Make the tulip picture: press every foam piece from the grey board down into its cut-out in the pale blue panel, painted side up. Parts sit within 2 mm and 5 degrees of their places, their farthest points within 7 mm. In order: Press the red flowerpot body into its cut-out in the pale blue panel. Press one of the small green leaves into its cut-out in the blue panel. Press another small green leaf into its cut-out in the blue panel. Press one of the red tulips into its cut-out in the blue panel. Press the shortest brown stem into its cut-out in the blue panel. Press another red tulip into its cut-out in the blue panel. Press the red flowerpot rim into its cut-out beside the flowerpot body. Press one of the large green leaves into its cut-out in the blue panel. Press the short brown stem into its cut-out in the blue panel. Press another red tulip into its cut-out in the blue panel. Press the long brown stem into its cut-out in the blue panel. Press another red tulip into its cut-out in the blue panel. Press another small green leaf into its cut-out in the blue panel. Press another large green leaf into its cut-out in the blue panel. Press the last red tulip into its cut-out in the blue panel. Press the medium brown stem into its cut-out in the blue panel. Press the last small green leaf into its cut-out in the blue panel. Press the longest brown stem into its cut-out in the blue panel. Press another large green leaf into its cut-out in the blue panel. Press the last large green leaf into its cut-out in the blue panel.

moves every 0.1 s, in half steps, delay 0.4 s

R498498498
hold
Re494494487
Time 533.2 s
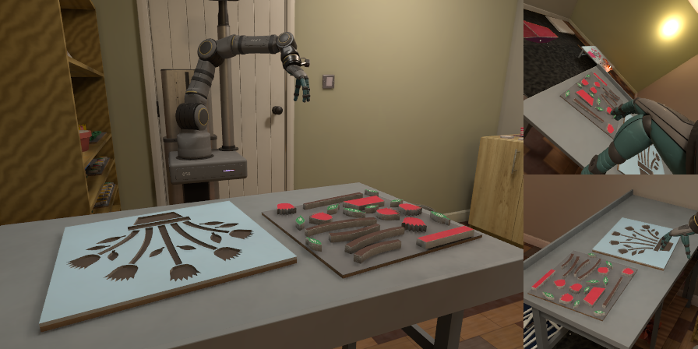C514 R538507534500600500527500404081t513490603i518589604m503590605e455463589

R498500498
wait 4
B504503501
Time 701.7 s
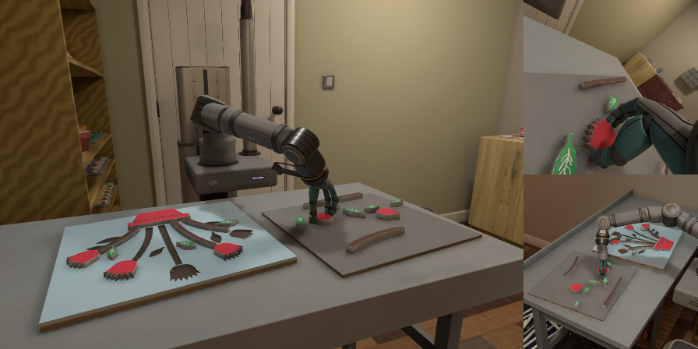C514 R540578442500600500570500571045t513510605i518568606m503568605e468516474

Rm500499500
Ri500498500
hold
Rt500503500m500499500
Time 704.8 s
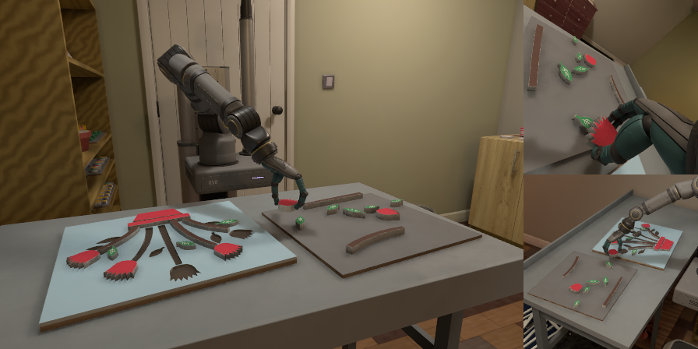C514 R517566433500600500587500451041t513513605i518567606m503566605e446480493

R464498486500552502500
R462498486500552502500
R462498484500554502500
R462498484498554500500
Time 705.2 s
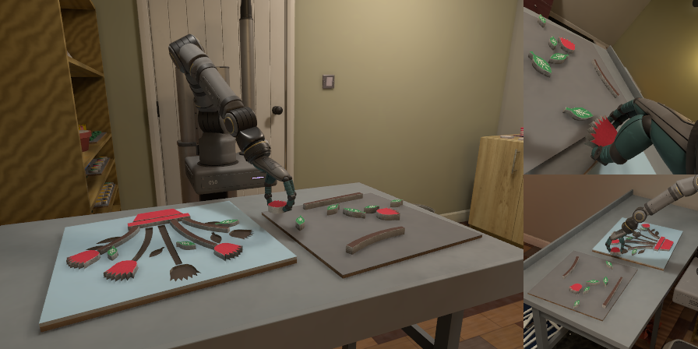C514 R511566431500600500569500428041t513513605i518567606m503566605e453472498

R464498484498554500500
R464500484498554500500
R462500484500554500500
R462502484500554502500
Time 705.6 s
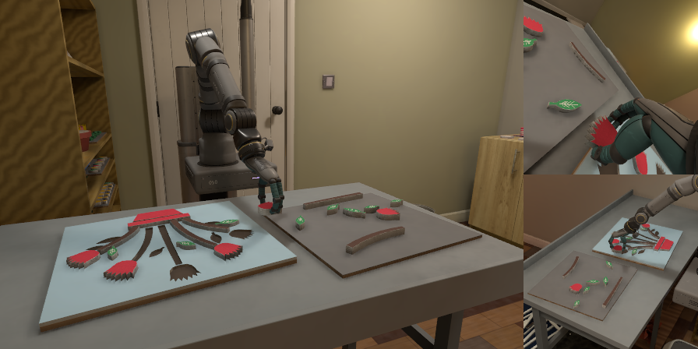C514 R506566429499600501546501411041t513513605i518567606m503566605e465468504

R462504484500554502500
R464506484498552502500
R464508484498552502500
R466510485498552502500
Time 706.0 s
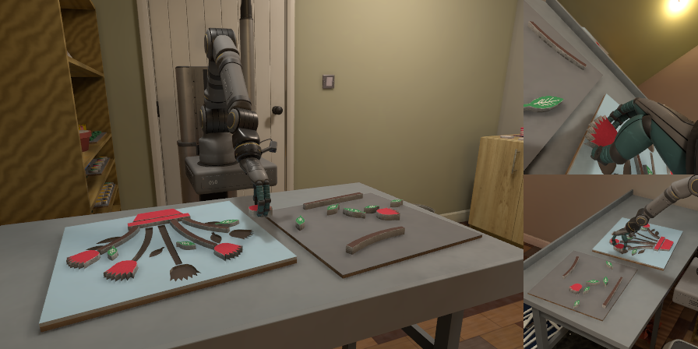C514 R500567427500600501519501402041t513513605i518567606m503566605e477467508

R470516488500550502500
R474520488500546502500
R479526492500536502500
R485528493
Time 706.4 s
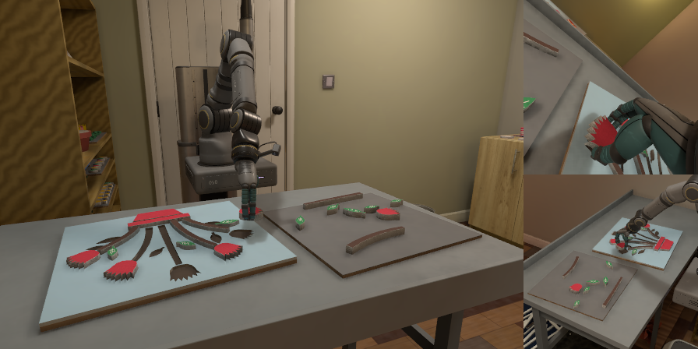C514 R495568425500600501491501400041t513513605i518567606m503566605e488469510

R491522496500512500500
hold
hold
hold
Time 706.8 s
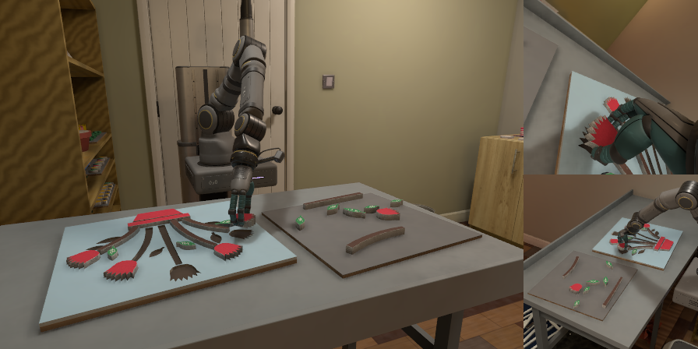C514 R491572424499600501470500405041t513513605i518567606m503566605e496474509

hold
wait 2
R496506497
R495512495
R495516495
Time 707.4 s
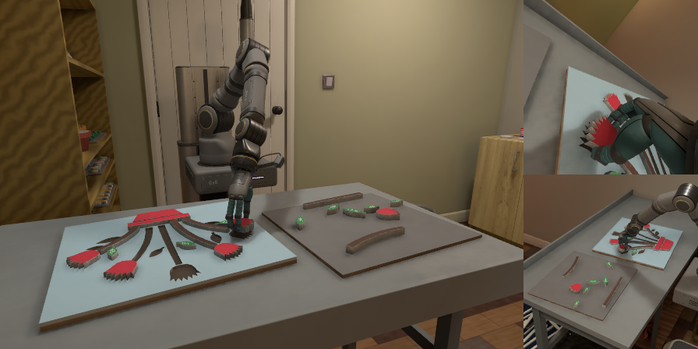C514 R491573423500600501468501405041t513513605i518567606m503566605e497476509

R497516495
R498516498
R498514500
hold
hold
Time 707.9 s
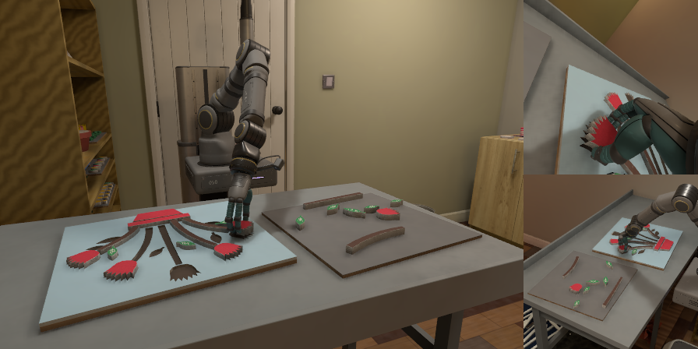C514 R491575423500600501468501405041t513513605i518567606m503566605e498477507

hold
hold
hold
hold
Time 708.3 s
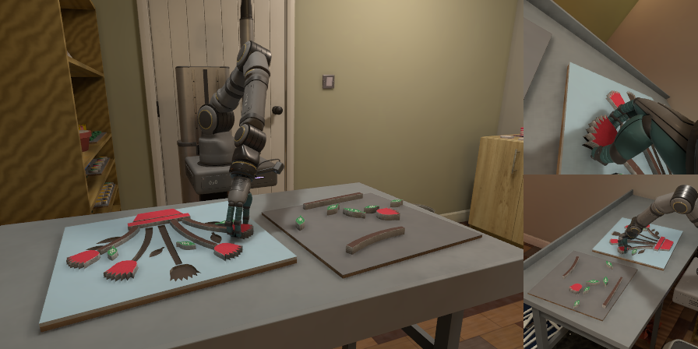C514 R490577423500600501468501405041t513513605i518567606m503566605e498478506

Rt500499500i500499500
Ri500501500m500501500
Rt500498500i500502500m500502500
Rt500497500i500503500m500503500
Rt500496500i500503500m500504500
Rt500496500i500503500
Rt500498500
hold
R498498498i500500499
R498494498
R498486500
R500480502
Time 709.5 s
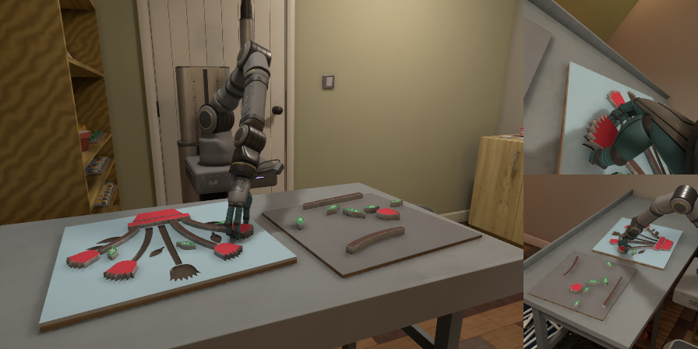C514 R490577423500600501468501405050t512508605i518571606m503570605e498478506

R501476504
R502476509
R505482517
R507490526498500500500
R510494531
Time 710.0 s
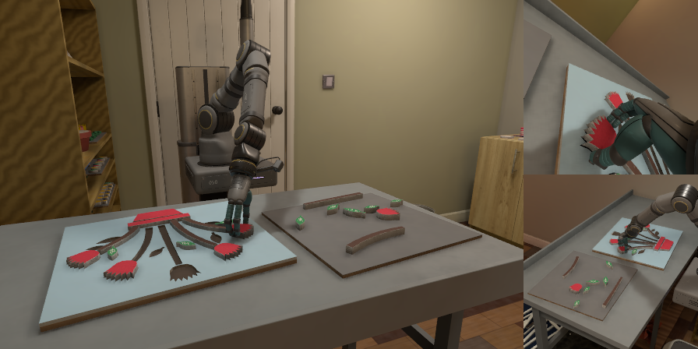C514 R490575423500600501468501405050t512508605i518571605m503570605e498476508

R510498531
R509502526
R506506520
R501512513
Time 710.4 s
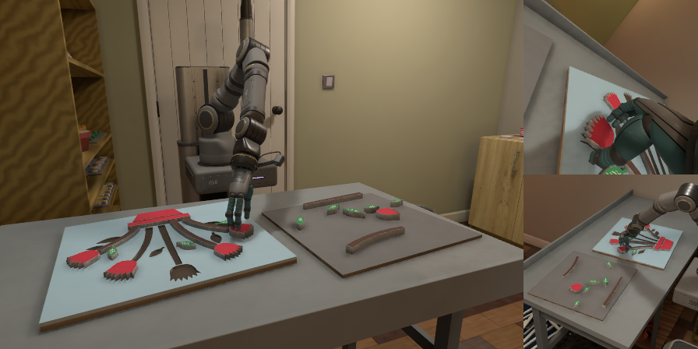C514 R491573426500600500468500405050t512508605i518571605m503570605e498474511

R501518506
R500520502
R500522502
R500524502
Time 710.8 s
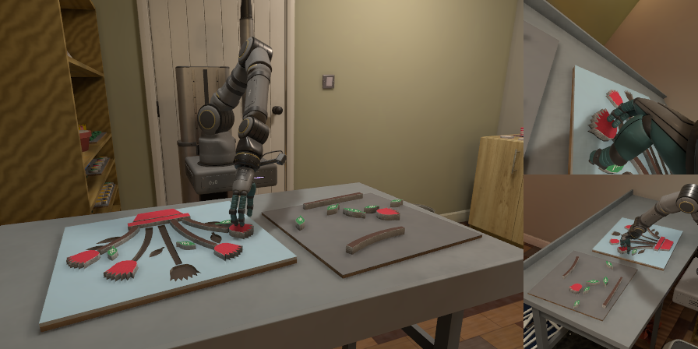C514 R493573430500600500468500405050t512508605i518571605m503570605e500474514

R500522502i500500501
R500520502m500501501
R500512500
R498500498
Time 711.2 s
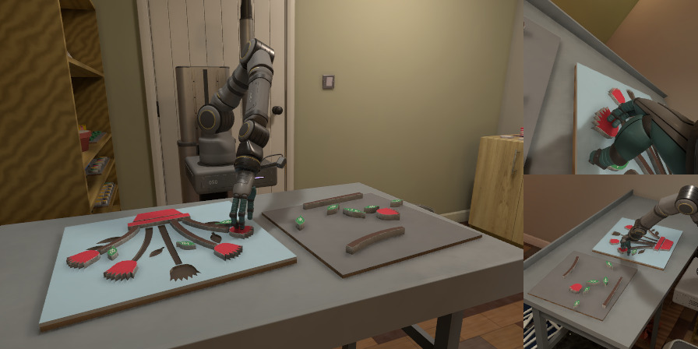C514 R493575430500600499468499405050t512508605i518571605m503570604e501476514

R498488498m500501501
R498474498
R498464498
R498462500
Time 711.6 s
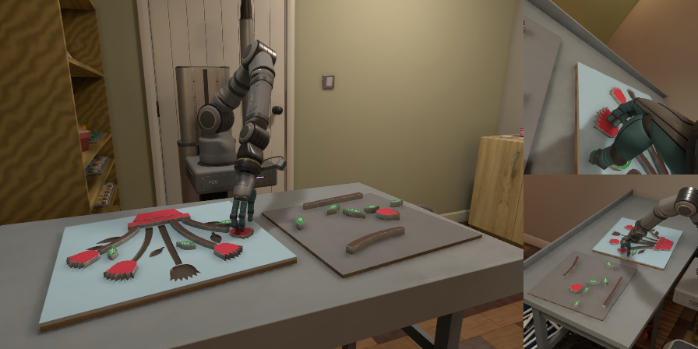C514 R493576430499600498468498405051t512508605i518571605m503570605e502476514

R498470500m500499500
R498480500
hold
hold
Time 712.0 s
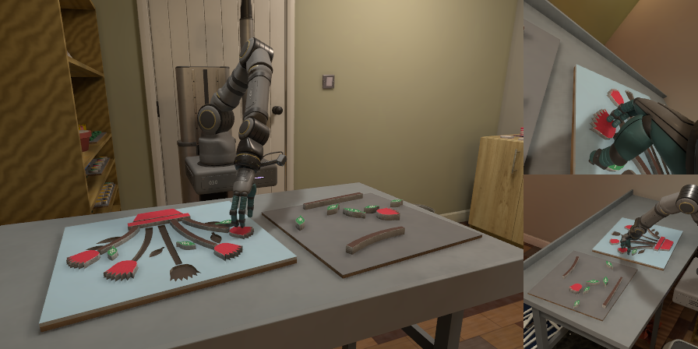C514 R493572430500600500468500405051t512508605i518571606m503571606e499474515

hold
hold
R513500505500496500500t500504500i500496500m500495500
R532500511500494500500t500508500
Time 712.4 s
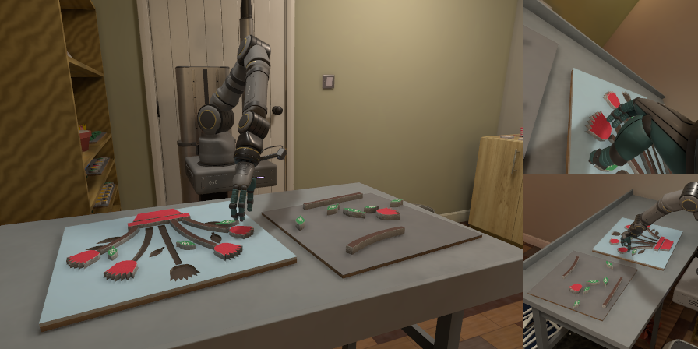C514 R493569430500600500468500405050t512508605i518571606m503571606e498472516

R565498524500486500500t500504500i500496500m500494500
R593496534500482498500t500503500i500495500m500496500
R619496545500476498500t500501499i500498499m500499499
R633496550500472498500t500503499i500498499m500499499e520502543
R640496552500470500500t500500499i500499500e520504541
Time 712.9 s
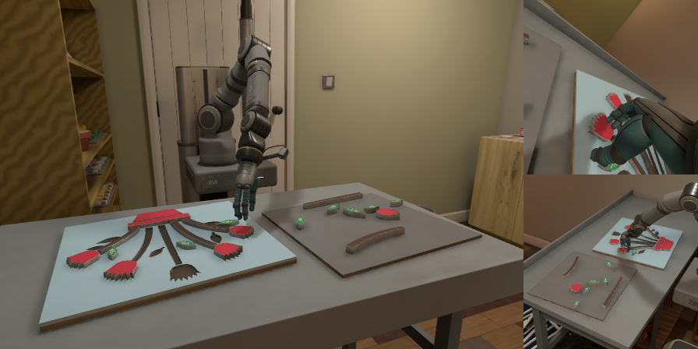C514 R497569431500600500470500404041t513513605i518567606m503566606e499472517

R644494552500470500500t500502500i500498500m500498500
R644494554500470500500
R646494555500470500500i500499500m500499500
R644496554500470500500t500502500i500498500
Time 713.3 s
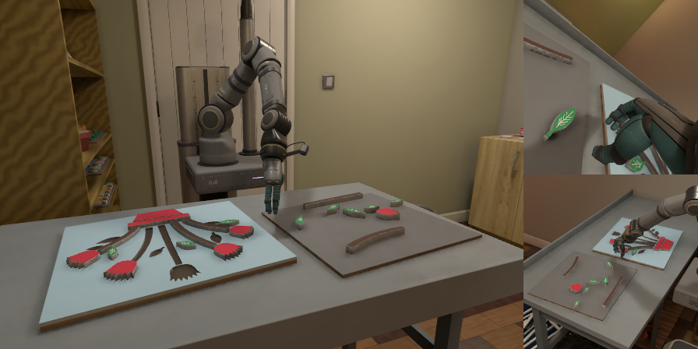C514 R516569439500600500484500401036t513515604i518564605m503564605e503473524

R644496554502470498500t500500501i500500501
R644496554502470498500t500499500
R646494555500470498500t500499500i500501500
R644494554500472500500
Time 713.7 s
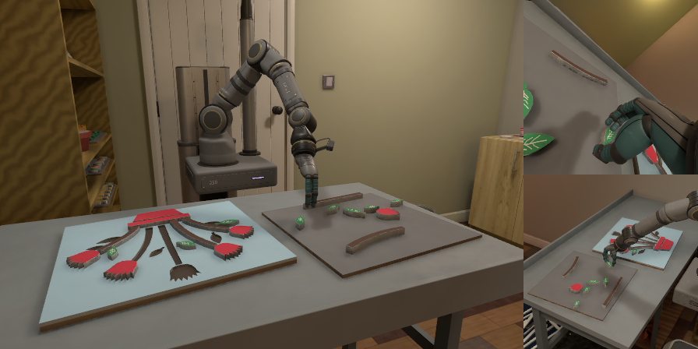C514 R539568447500600500500500400033t513516604i518562605m503562605e507475529

R644496554500470500500
R644500552500470498500
R642506552500470498500
R635516550500472498500
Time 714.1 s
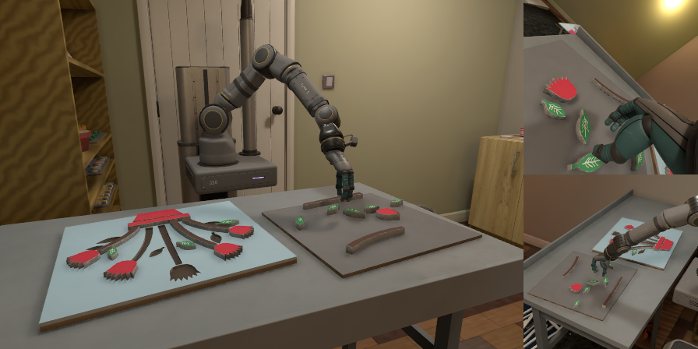C514 R562567456500600500516500401034t513516605i518563605m503562605e511479531

R623524546500474498500
R599530537500478498500
R570530525500484498500
R540520514
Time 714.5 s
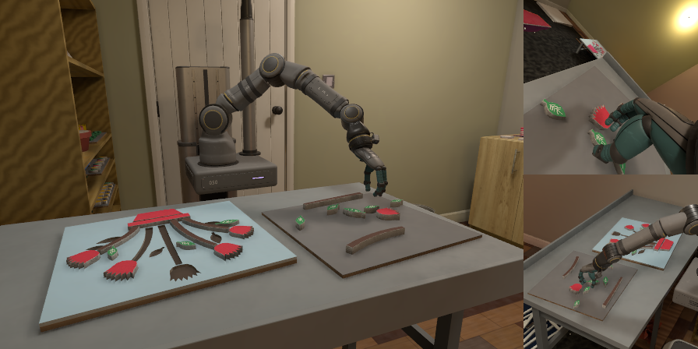C514 R584568464499600500531500405034t513516605i518563605m503562605e517486530

hold
hold
hold
hold
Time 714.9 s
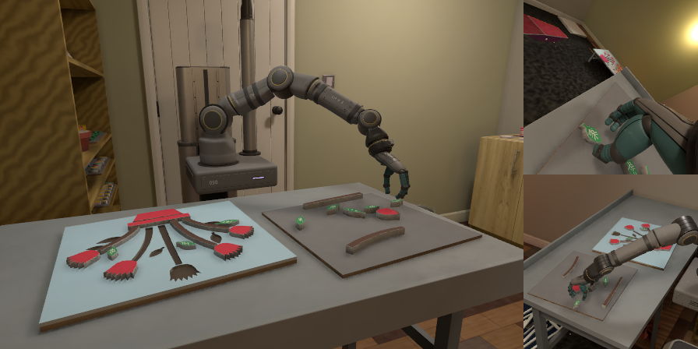C514 R598573469500600500540500409034t513516605i518563605m503562605e522495528

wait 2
R498508498t500506500i500494500m500495500
R498516498t500512500i500489500m500489500
R498524498t500503500i500499500m500500501
R500524498t500501500i500498500m500499500
R500520498t500504500i500496500m500496500
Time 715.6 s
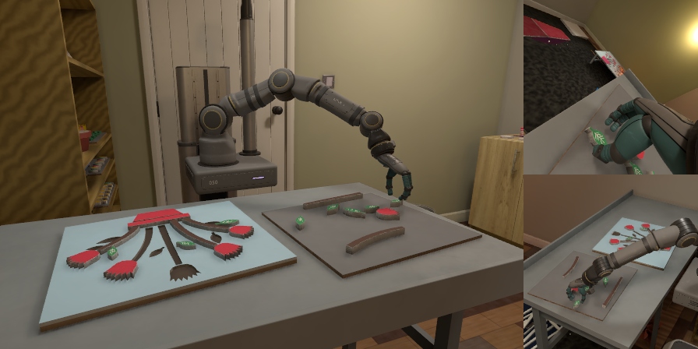C514 R599573469500600500541500409032t513517605i518562605m503561605e522496528

R498516498t500502499i500497499m500497499
Rt500502499i500498499
Rt500501500i500499500m500499500
Rt500502500i500498500
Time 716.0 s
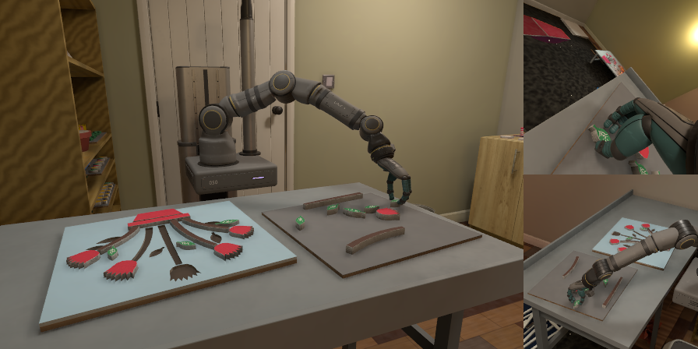C514 R599577469500600500541500409021t513523605i518556606m503556605e523498528

hold
hold
R500482500
R495464497
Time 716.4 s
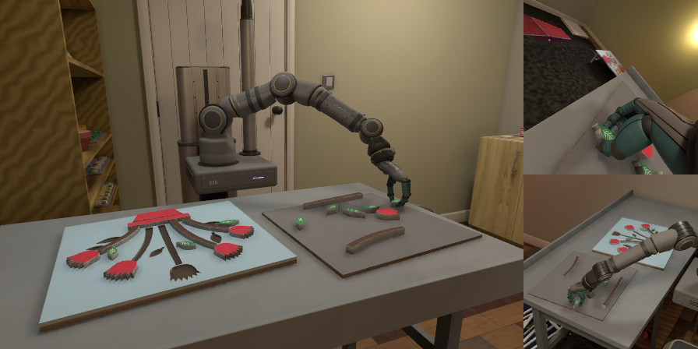C514 R599578469500600500541500409016t513525604i518553605m503554605e523499528

R476440489500496500500
R448428477500490500500
R412436461500486500500
R384454449502482502500
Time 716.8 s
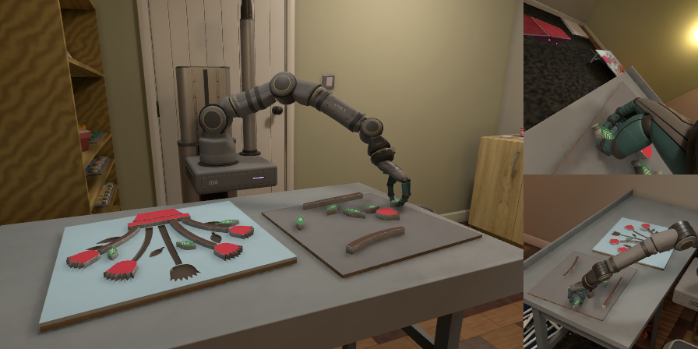C514 R599576469500600500541500409016t513525604i518553605m503553605e523498528

R367476442502480502500
R360490438502480500500
R358496436500480500500
R356498437500480500500
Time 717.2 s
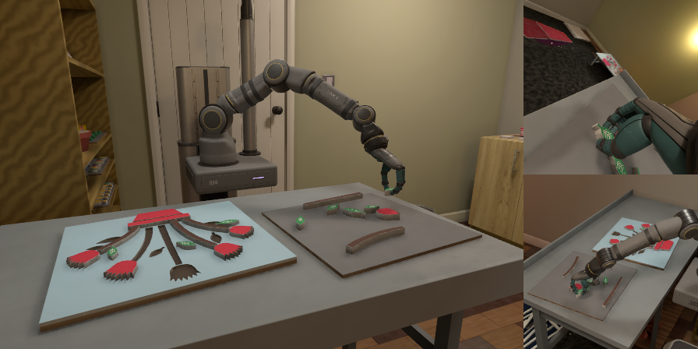C514 R588567464500600500547500412016t513525604i518553605m503553605e516485527

R356498437500480500500
R356498437500478500500
R356498435500478500500
R356498435500478500500
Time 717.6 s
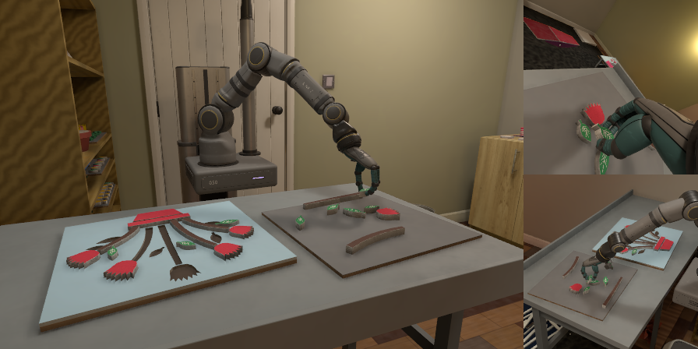C514 R566566454500600500556500417016t513525604i518553605m503553605e503474519

R355498433500480500500
R355496433500480500500
R355496433500480500500
R355496433500480500500
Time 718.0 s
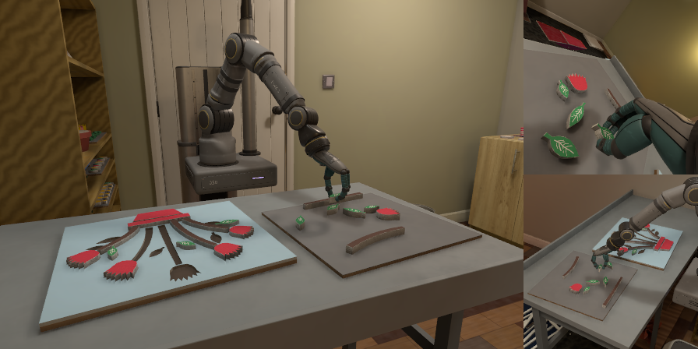C514 R544566445500600501565501424016t513525604i518553605m503553605e485469508

R355494433500480500500
R355494433500480498500
R353496433498480498500
R352498435498480498500
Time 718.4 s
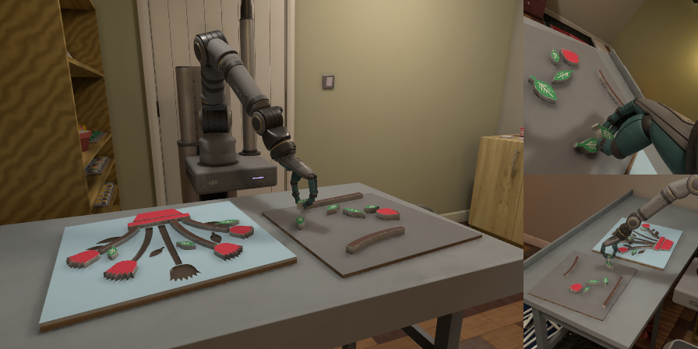C514 R522566435499600501573501432016t513525604i518553605m503553605e462471499

R352498435498478500500
R354500437500478500500
R354500435500480500500
R356500437500480500500t500502500
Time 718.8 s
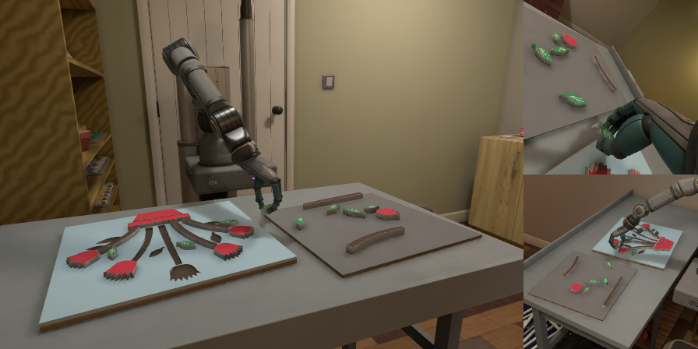C514 R500566425500600500580500441016t513525604i518553605m503553605e442479495

R356502435500480500500
R358506438500480502500
R365520441500480502500
R378532446500482502500i500498500m500499500
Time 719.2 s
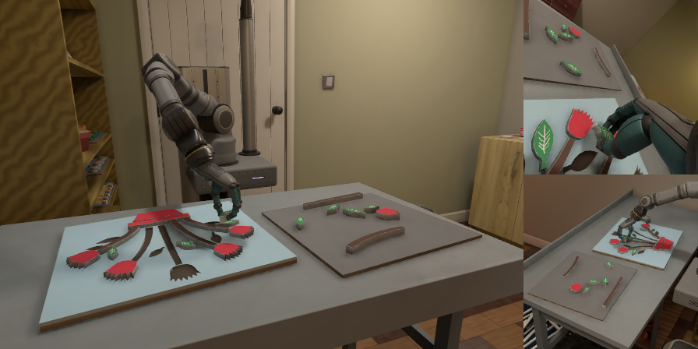C514 R477565414500600500587500450015t513525604i518553605m503553605e430490494

R408542460500486500500t500502499
R436544472
R466532487500496502500
hold
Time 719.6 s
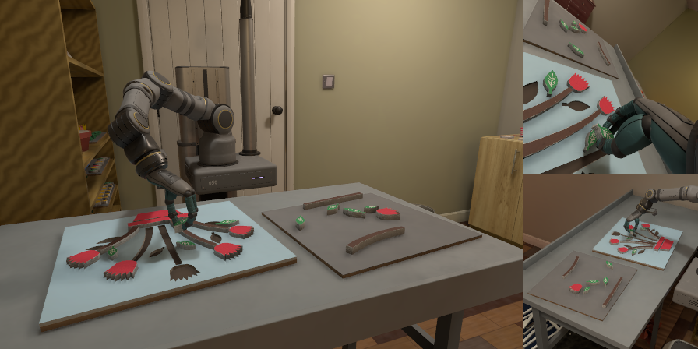C514 R456567405500600500592500460015t513525605i518553605m503553605e427502489

hold
R498502500500500500500
hold
hold
